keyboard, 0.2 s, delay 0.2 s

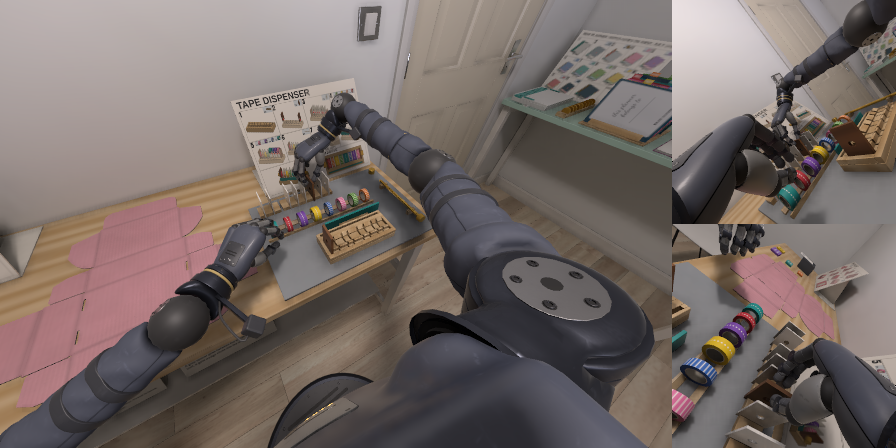R -83 429 564, -10 99 -6, -87 -12 -48, 15, tips 15 32 124, 23 62 125, 6 62 126, -10 41 66, -21 40 59. L -132 395 299, 26 70 66, -24 71 -66, 5, tips 15 -36 125, 21 -57 125, 4 -57 126, -13 -58 122, -28 -59 109. Base. Head -34 49. Camera 514, 0 75 66, 100 0 0

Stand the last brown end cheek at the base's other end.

R> x11 thumb 0 2 0 index 0 -2 0 middle 0 -1 0 L> x1
